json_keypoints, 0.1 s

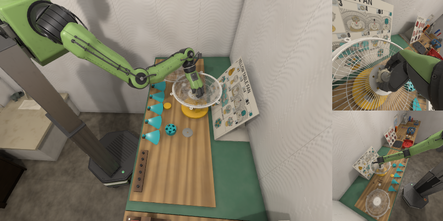R 460 -534 166, 10 4 -99, -48 -87 -8, 43, tips 18 16 124, 24 76 125, 6 70 124, -10 42 56. Base. Camera -152 -857 887, 44 42 -79, 62 -78 -7
{"arm": {"points": [447.6, -538.2, 284.9, 474.6, -506.3, 168.1, 444.4, -560.9, 163.0], "thumb": [18.1, 15.6, 124.5], "index": [24.2, 76.1, 125.1], "middle": [6.5, 70.3, 124.5], "ring": [-9.7, 42.2, 55.9]}, "base": [0.0, 0.0, 0.000]}

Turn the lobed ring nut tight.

{"arm": {"points": [447.2, -538.5, 285.4, 472.4, -513.5, 168.4, 445.9, -552.0, 163.9], "thumb": [16.2, 37.4, 120.5], "index": [22.5, 67.1, 123.6], "middle": [5.9, 63.0, 123.0], "ring": [-10.7, 43.2, 55.9]}}
